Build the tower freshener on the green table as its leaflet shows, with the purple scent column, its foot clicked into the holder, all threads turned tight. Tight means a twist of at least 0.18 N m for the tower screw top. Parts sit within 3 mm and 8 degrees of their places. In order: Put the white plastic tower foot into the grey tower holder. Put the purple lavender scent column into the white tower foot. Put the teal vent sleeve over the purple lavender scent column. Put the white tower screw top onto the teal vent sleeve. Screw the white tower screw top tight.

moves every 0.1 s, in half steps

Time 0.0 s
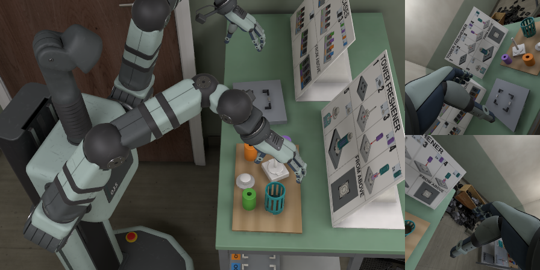C551 R527742423499600500593501464081t513490603i518589604m503590605r489590602e438705413 L513755539500600499407500536081t513510603i518411604m503411605r489410602e456693502

R496498499 L496498499
R496494499 L496494499
R496482497e502484500 L496482499e502484500
R496466497e502466498 L496466497e504466501
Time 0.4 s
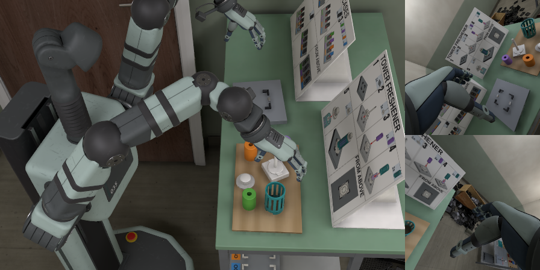C551 R527739422499600499593501464081t513490603i518589604m503590605r489590602e438703413 L513753540500600499407500536081t513510603i518411604m503411605r489410602e456692502

R496452499e504458503 L496452497e502456500
R496446499e504462509 L496444497e498456502
R496448499e503462507 L498446500e497458504
R496456499e502462502 L498454500e502460502
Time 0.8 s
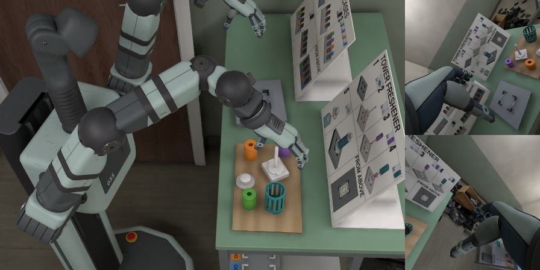C551 R527728423499600500593501464081t513490603i518589604m503590605r489590602e438694414 L513742539500600499407500536081t513510603i518411604m503411605r489410602e455682502

R496460497e502462500 L498460500e504460501
R496460497e502462500 L496460497e504460501
R496464497e502460498 L496462497e504460501
R496474499e504462493 L496472499e508464500
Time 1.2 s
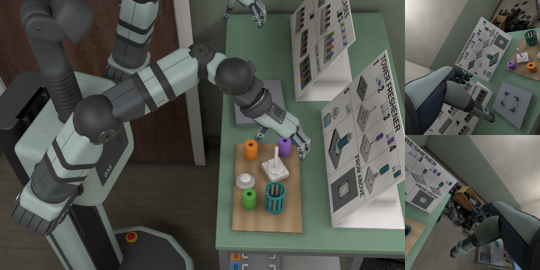C551 R527720422499600499593501464081t513490603i518589604m503590605r489590602e438685414 L513734539500600499407500536081t513510603i518411604m503411605r489410602e456673502

R496488499
hold
hold
hold
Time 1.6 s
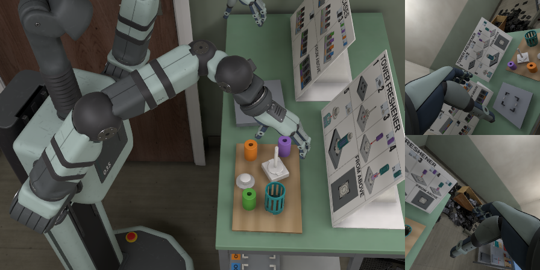C551 R527719423499600499593501464081t513490603i518589604m503590605r489590602e438682413 L513733540500600499407500536081t513510603i518411604m503411605r489410602e457671502

hold
B498500500
B489500500
B476501500
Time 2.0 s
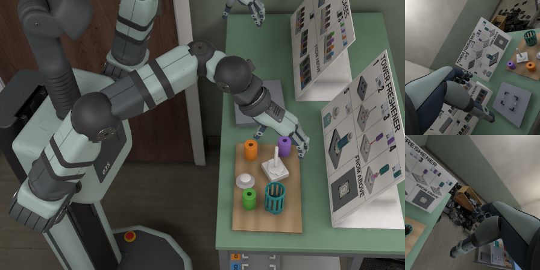C551 R525720423499600500593501464081t513490603i518589604m503590605r489590602e436682414 L511734540499600499407500536081t513510603i518411604m503411605r489410602e455671502

B468502500
B472502500
B485501500
hold
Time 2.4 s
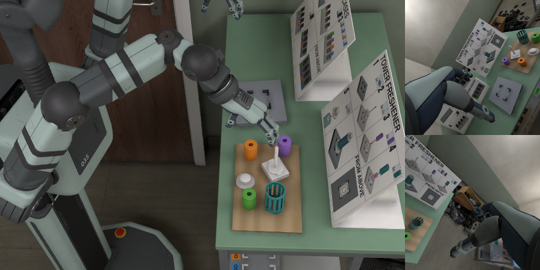C551 R512717430500600499593499464081t513490603i518589604m503590605r489590602e426682418 L498732546501600499407502536081t513510603i518411604m503411605r489410602e445671507

hold
hold
hold
hold
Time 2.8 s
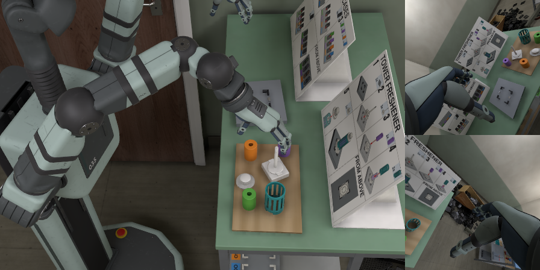C551 R517720427499600500593501464081t513490603i518589604m503590605r489590602e427682418 L503733544499600500407500536081t513510603i518411604m503411605r489410602e445671507

hold
hold
hold
hold
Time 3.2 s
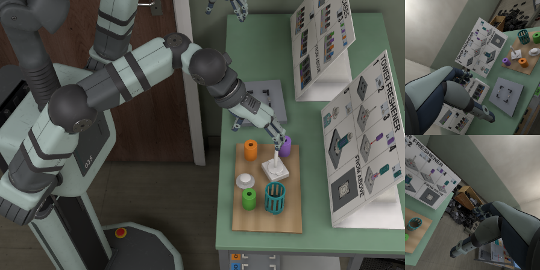C551 R515719428499600499593501464081t513490603i518589604m503590605r489590602e427682418 L501733545500600499407500536081t513510603i518411604m503411605r489410602e445671507

R493500493 L505506487t500499500i500501500m500501500r500502500e494498499
R480496490500502500500 L504512478498502498500t500496501i500504501m500505500r500505500e489496494
R463494479500506498500 L508522459499506496500t500492501i500508501m500508500r500508500e503502482
R455496469500508498500 L520536441499508494500t500490501i500510501m500511500r500510500
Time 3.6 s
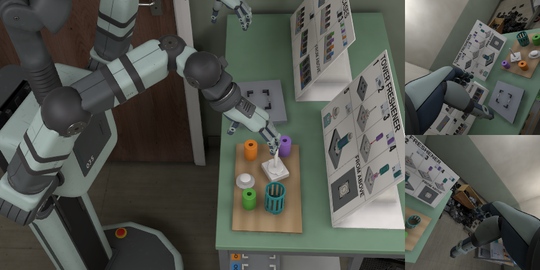C551 R511719425500600499592500461081t513490603i518589604m503590605r489590602e424680415 L504737538501600498408502539076t513505604i518417605m503416605r490416602e444671505

R450500455500508500500 L531548425499510494500t500489500i500511500m500511500r500511500
R448502451500508502500 L537554416499510496500t500489500i500511500m500511500r500511500
R444502452500510500500 L537554416497510495500t500489500i500511500m500511500r500511500
R443498456500510500500 L534554419497512493500t500488500i500511500m500512500r500511500
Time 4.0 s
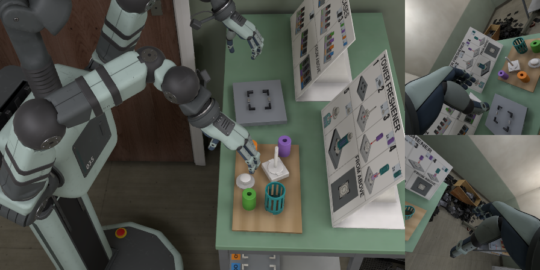C551 R502719415500600499590500456081t513490603i518589604m503590605r489590602e415675404 L512748522504600497411505545053t513494605i518429605m503428605r490428602e451674496

R445496461500510500500 L532554419497512493500t500487499i500506500m500503500r500505500
R452498466500508500500 L532554419497510493500t499500500i500501500m500501500r500501500
R468500475500506500500 L535554417497510493500t500501500i500501500m500501500r500501500
R481500484 L535554417497510495500t500497500i500504500r500503500
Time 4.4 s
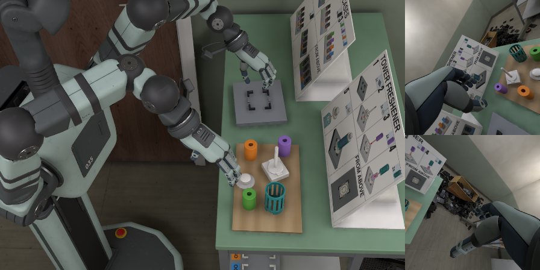C551 R492719408500600499587500450081t513490603i518589604m503590605r489590602e407672397 L520762502509599494416510553041t512487604i518435606m503433605r490433602e458680487

R491500492 L537554418497512495500t502476494i500514497m500507498r500503500e536540460
R494498497 L535554417495512493500t500499500i500501500m500501500r500501500e532534470
L535554417495510493500m500501500r500501500e526528481
R496498501 L532554423495510493500t499512502
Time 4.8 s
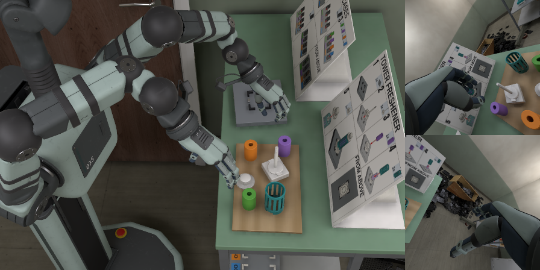C551 R491719407500600499587500450081t513490603i518589604m503590605r489590602e406672396 L529774484512599491421515559032t513482604i518438605m503436605r490436602e465687481

L528554432497510493500
L523552443497510495500e531528498
L513542466e526518511
L504528489498502498500
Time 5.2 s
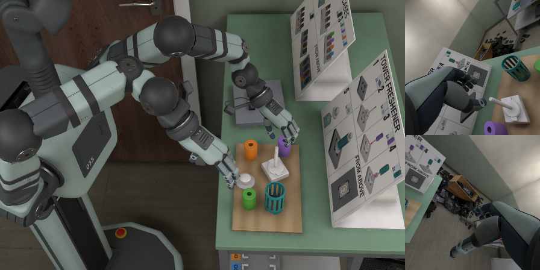C551 R491719407500600499587500450081t513490603i518589604m503590605r489590602e406672396 L534785474514598488425518563036t512485604i518437606m503436605r490436602e471693479

L498514500
L496502501
hold
hold
hold
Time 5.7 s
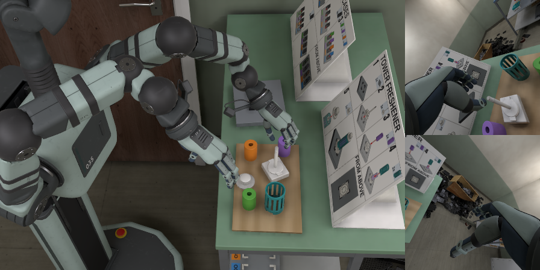C551 R491719407500600499587500450081t513490603i518589604m503590605r489590602e406672396 L533786474514598488425519563036t512485604i518437606m503436605r490436602e472694480

hold
hold
R494498501 L494498501
hold
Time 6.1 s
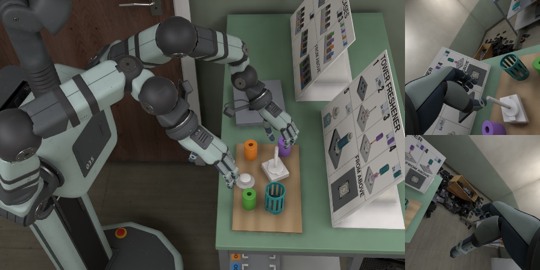C551 R491719408500600499587500450081t513490603i518589604m503590605r489590602e406672396 L533786474514598488425519563036t512485604i518437606m503436605r490436602e472694480

hold
hold
hold
L494508501500502500500t500497500i500504500m500503500r500504500
L487522502t500495500i500506500m500505500r500505500
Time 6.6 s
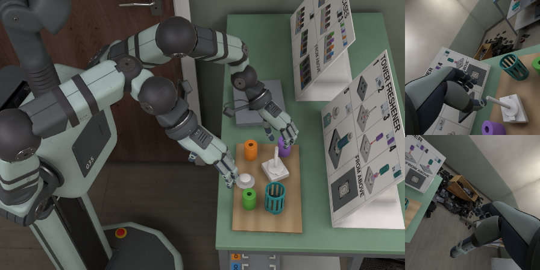C551 R491719407500600499587500450081t513490603i518589604m503590605r489590602e406672396 L533786474514598488425519564035t512485604i518437606m503437605r490437602e472694480

L487550504r500505500
L489572502498500498500t500496500i500504500m500505500r500504500
L494580501t501496500i500503499m500501500
L498576500t502482495i500511497m500505499
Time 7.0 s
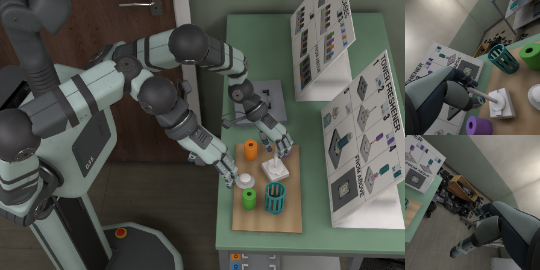C551 R491719407500600499587500450081t513490603i518589604m503590605r489590602e406672396 L531798475515598487426519564025t512480604i518443606m503442605r490442602e479702481

L498556500t500499500i500501500m500501500
L496532499t500493498i500504499m500503499
L496512501t499508502i500494501m500499500
Li500496501m500499501
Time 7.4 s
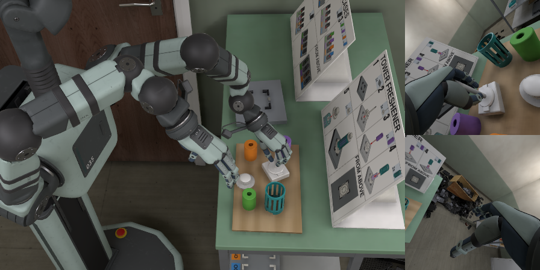C551 R491719408500600499587500450081t513490603i518589604m503590605r489590602e406672396 L531809475515598487426520564014t513472603i518448604m504445604r490443602e484709482

hold
L498500500
Lt500499501i500501500m500502500r500502500
Lt500496501i500505500m500505500r500505500
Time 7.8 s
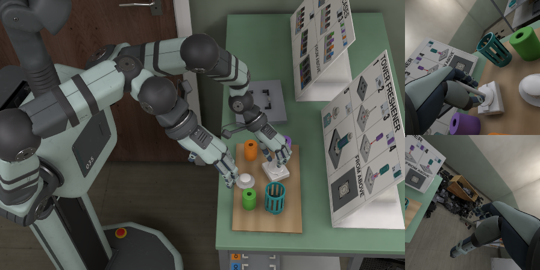C551 R491719408500600499587500450081t513490603i518589604m503590605r489590602e406672396 L531809475515598487426520564022t513478604i518443605m503444606r490443602e484709482

L498500500t500495500i500506500m500506500r500505500
Lt500494500i500506500m500506500r500505500
Lt500494500i500506500m500506500r500505500
Lt500495500i500506500m500506500r500505500
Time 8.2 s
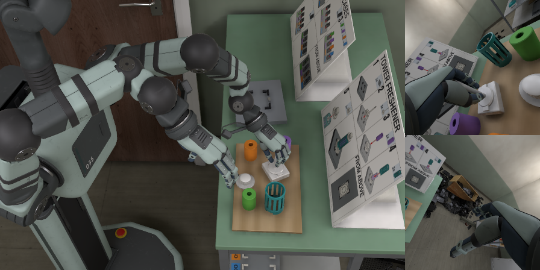C551 R491719408500600499587500450081t513490603i518589604m503590605r489590602e406672396 L531809475515598487426520564011t513473605i518449606m503450606r490449602e484709482

Lt500495500i500506500m500504500r500505500
Lt500494500i500506500m500500499r500505500
Lt500496499i500502499m500503499r500507500
Lt501491496i499504497m500505497
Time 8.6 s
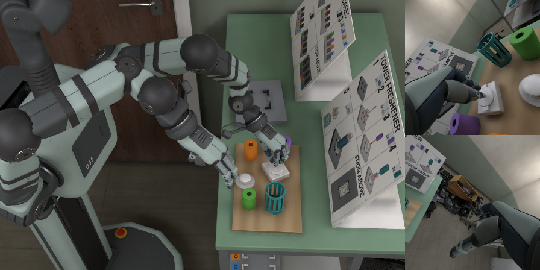C551 R491719408500600499587500450081t513490603i518589604m503590605r489590602e406672396 L531809475515598487426520564003t513468605i518455606m503451606r490456602e484709482

L498498500t501490496i499505497m500506498
L498486500500502500500
L498470500t500490497i500503499m501508498r500502500
L496444499500504500500m501508497r500502500e477466493
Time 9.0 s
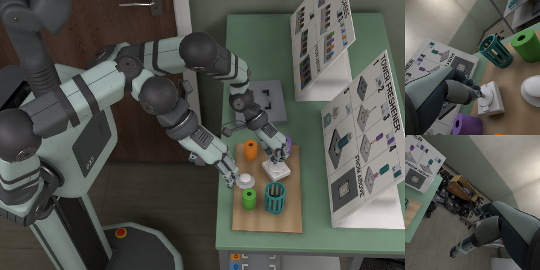C551 R491719408499600499587500450081t513490603i518589604m503590605r489590602e406672396 L531807475515598487426520564000t514466604i517458604m503452606r490459602e483707482

L496420501500508500500
L496404511500510500500t499491497
L495404526500512500500
L493434558500514500500
